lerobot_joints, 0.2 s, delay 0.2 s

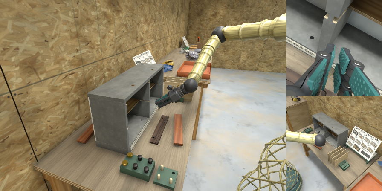R joints 80 59 60 114 -1 51 -78, 754 -306 132, 81 2 -59, 5 -100 4, 10. Torso joints 797. Base. Camera 695 654 632, 16 -90 -42, -99 -17 -1
{"j1.pos": 80.3, "j2.pos": 58.9, "j3.pos": 59.6, "j4.pos": 114.0, "j5.pos": -0.9, "j6.pos": 50.5, "j7.pos": -77.9, "grip.pos": 9, "t1.pos": 797.0, "forward.pos": 0.0, "left.pos": 0.0, "turn_left.pos": 0.0}

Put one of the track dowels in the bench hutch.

{"j1.pos": 83.4, "j2.pos": 63.0, "j3.pos": 59.1, "j4.pos": 108.9, "j5.pos": 10.1, "j6.pos": 47.9, "j7.pos": -80.3, "grip.pos": 0, "t1.pos": 797.9, "forward.pos": 0.0, "left.pos": 0.0, "turn_left.pos": 0.0}
